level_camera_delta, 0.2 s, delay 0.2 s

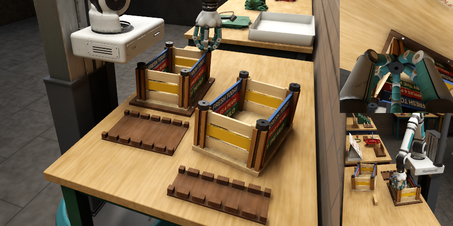R 157 395 1209, 0 100 -1, -76 0 -64, 27, tips 0 -21 146, 19 -6 146, 12 17 145, -13 18 146, -20 -6 146. Base. Camera 558, 0 51 86, 100 0 0

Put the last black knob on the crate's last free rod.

R501501500500501500504t500498500i502500500m501501500r498501501l497500500 B500500500
